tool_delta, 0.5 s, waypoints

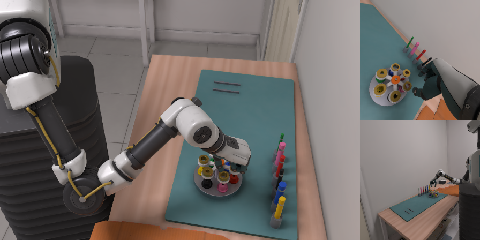R 135 829 686, -1 100 6, 99 0 17, 20, tips 15 22 124, 15 72 125, 6 43 74, -9 40 66, -21 39 59. Base. Camera 970, 0 69 72, 100 0 0

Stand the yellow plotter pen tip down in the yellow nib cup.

R401594479501494476499t500500500i500499500m500501500r500500500l500500500
